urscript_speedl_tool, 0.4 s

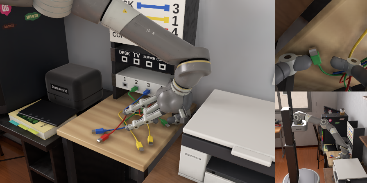R 86 485 761, -24 90 36, -96 -16 -23, 31, tips 0 -29 157, 30 124 158, 0 26 160, -30 125 157. Camera 495, 0 44 90, 100 0 0

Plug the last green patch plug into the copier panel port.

speedl(in_tool([0.006, -0.011, -0.003, -0.05, 0.25, -0.03]), a=5)
rq_move(220)
set_thumb([0.000, 0.015, -0.003])
set_index([0.000, -0.005, 0.005])
set_middle([0.000, -0.017, -0.007])
set_ring([0.000, -0.008, 0.007])
